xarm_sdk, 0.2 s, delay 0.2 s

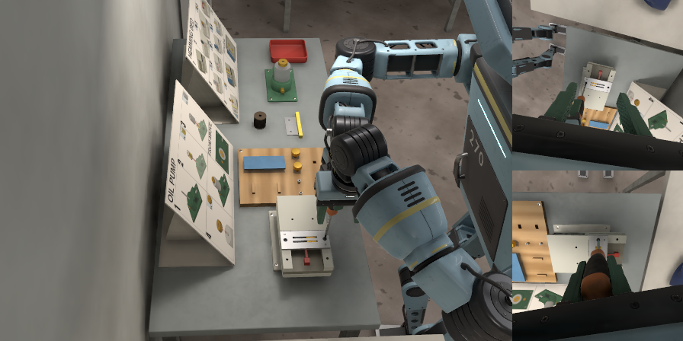R 423 26 226, 0 0 -100, -24 97 0, 29. L 453 164 346, 0 -9 -100, 100 0 0, 60. Base. Camera 667 791 1193, -5 -66 -75, -100 5 3
right.set_servo_cartesian([423.3, 25.6, 226.0, -179.8, 0.0, -166.0])
right.set_gripper_position(222)
left.set_servo_cartesian([452.8, 164.2, 346.3, -179.9, 5.4, 90.3])
left.set_gripper_position(466)
base.move(0.0, 0.0, 0.0)

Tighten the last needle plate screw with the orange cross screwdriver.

right.set_servo_cartesian([426.1, 22.5, 226.4, -179.6, -0.2, -112.7])
right.set_gripper_position(0)
base.move(0.0, -0.1, 0.0)
